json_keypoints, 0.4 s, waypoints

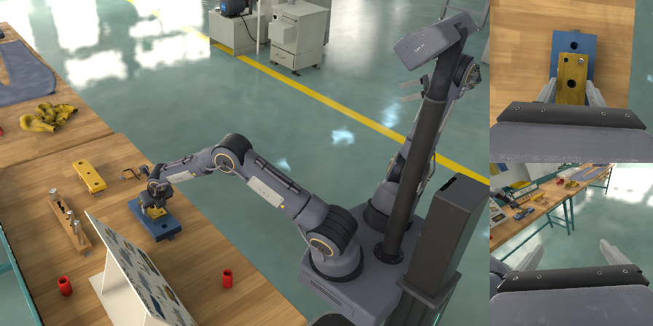R 271 -494 386, 78 45 -43, 50 -86 0, 110. L 686 383 62, 45 -5 -89, -10 -99 0, 56. Base. Camera -372 951 1087, 59 -57 -58, -69 -73 2
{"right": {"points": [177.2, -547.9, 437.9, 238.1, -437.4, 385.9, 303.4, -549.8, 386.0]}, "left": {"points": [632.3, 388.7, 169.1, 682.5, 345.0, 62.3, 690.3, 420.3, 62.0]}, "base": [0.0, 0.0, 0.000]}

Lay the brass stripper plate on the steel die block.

{"right": {"points": [178.2, -547.2, 438.6, 239.1, -436.7, 386.4, 304.4, -549.1, 386.7]}, "left": {"points": [632.7, 388.1, 169.2, 682.0, 337.4, 62.3, 691.3, 426.7, 61.9]}, "base": [0.2, -0.1, 0.000]}
